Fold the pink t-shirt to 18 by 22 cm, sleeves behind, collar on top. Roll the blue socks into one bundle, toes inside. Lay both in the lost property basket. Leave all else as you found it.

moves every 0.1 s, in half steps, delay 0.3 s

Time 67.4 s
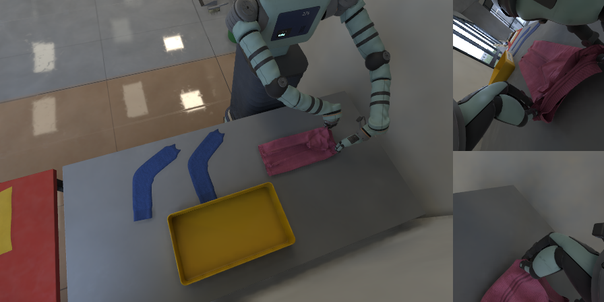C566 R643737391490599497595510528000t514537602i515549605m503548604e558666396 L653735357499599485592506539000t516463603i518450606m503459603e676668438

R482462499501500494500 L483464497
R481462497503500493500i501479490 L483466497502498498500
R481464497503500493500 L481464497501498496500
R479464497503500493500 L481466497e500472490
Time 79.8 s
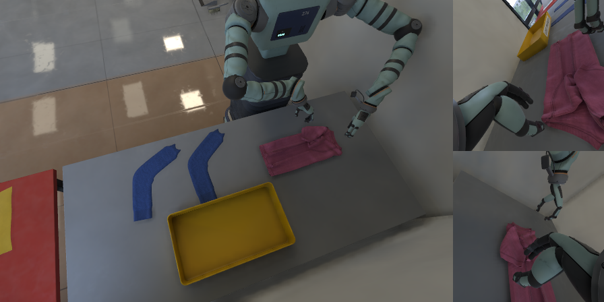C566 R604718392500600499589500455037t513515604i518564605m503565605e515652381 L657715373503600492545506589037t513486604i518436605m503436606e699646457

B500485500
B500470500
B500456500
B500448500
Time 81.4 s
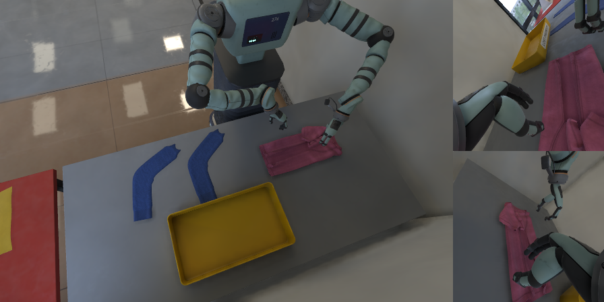C566 R571718381500600500589500455037t513515604i518564605m503565605e481651369 L624716362502600492545506589037t513486604i518436605m503436606e665646446

hold
R493500497500492500500 L499508518500488502500t500499500i500501500m500501500
R484502490500486500500 L495518533502474502500t500498500i500502500m500502500
R480502487500484500500 L494522539502470502500t500496499i500503499m500502499
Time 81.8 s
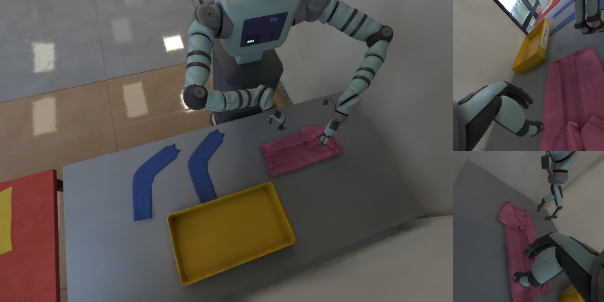C566 R569718381500600500589500455037t513515604i518564605m503565605e481651369 L623715361503600492546506589037t513486604i518436605m503436606e665646446

R480502487500482500500 L494520537502470502500t500498500i500502500m500502500
R482504487500482500500 L496520537502470502500t500497500i500502500
R482504487500484500500 L496522537502468502500t500493499i500505499m500503499
R482502487500484500500 L496522539502468502500t500499500i500501500m500501500
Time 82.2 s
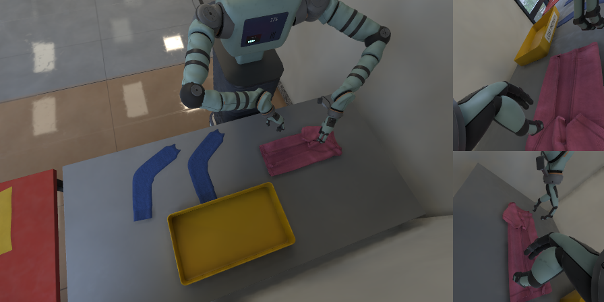C566 R566719378500600500594500466037t513515604i518564605m503565605e477649369 L622720369502600494526505596032t513483604i518439605m503438605e667652451

R482502487500482500500 L496522539502470502500t500494499i500504499m500503499
R482504487500482500500 L496522537502470502500t500502501i500499501m500501501
R482504487500484500500 L496522537502470502500t500498500i500501500m500501500
R482504487500484500500 L496522537502470502500t500502501m500501501
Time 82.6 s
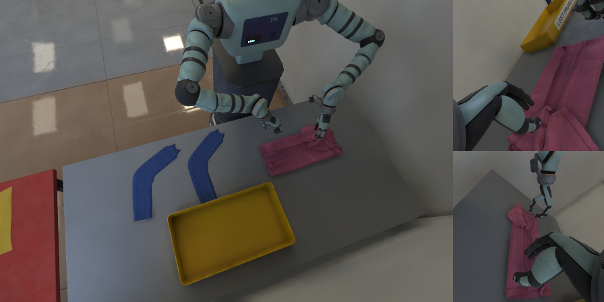C566 R562720375500600500598500479037t513515604i518564605m503565605e473645369 L622726377502600496503504600026t513479604i518441605m503440605e667659456

R482502489500482500500 L496522537502470502500t500497500i500502500m500501500
R482502489500482500500 L496522539502470502500t500500501i500501500m500502500
R482502487500484500500 L496522539502470502500t500496499i500502500
R482504489500484502500 L496522537502470502500t499500500m500502500
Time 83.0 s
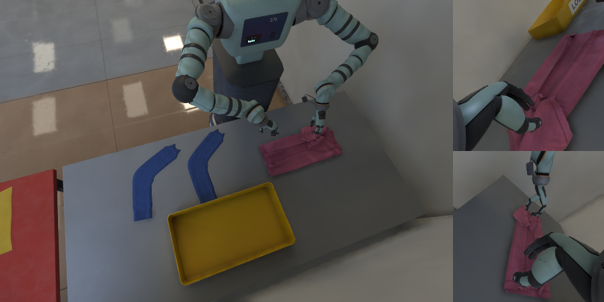C566 R559722371500600500600500492037t513515604i518564605m503565605e473640369 L621731385501600498480502598024t513479604i518442605m503441605e666666460

R484502488500484500500 L497520535502472502500e489526508
R491498491 L497512523500482500500t500501500e494514503
hold
R498498502
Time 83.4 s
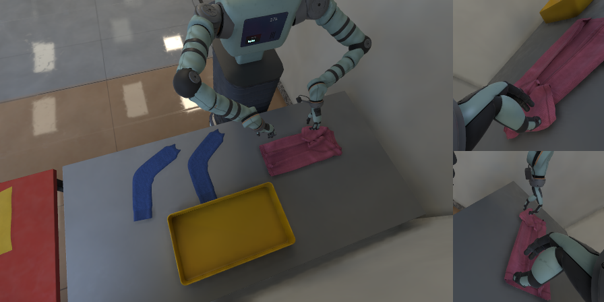C566 R555723369500600500600500503037t513515604i518564605m503565605e475634369 L621736392500600500460500592020t513477604i518444605m503443605e665671463

hold
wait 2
L498512502
L498528502
L498532502
